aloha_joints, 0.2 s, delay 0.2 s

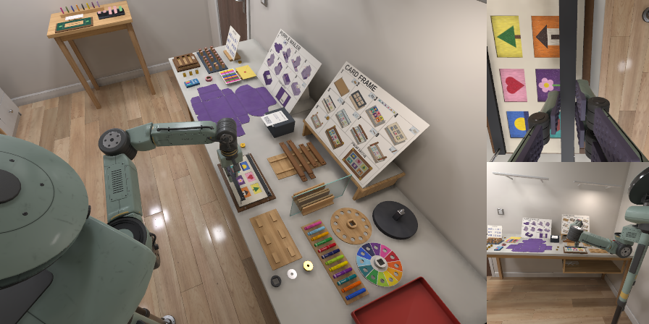R joints -49 104 84 112 -105 -90 -110, 674 -65 75, 0 -1 -100, -73 69 -1, 15. Torso joints 619. Base. Camera 140 -405 920, 56 30 -77, 43 -90 -4
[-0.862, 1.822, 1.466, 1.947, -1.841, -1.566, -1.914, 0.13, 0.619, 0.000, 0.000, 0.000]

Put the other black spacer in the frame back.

[-0.879, 1.813, 1.470, 1.967, -1.837, -1.565, -1.915, 0.07, 0.619, 0.000, 0.000, 0.000]
